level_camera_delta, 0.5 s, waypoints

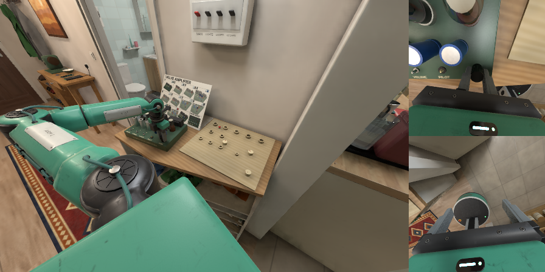R 508 319 74, 0 100 0, 62 0 -79, 110. L -231 494 571, 0 100 0, 82 0 -57, 24. Base. Head 52 40. Camera 569, 0 64 77, 100 0 0

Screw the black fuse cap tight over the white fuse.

R501500500500500500500 L501500502500500500511 B500500500
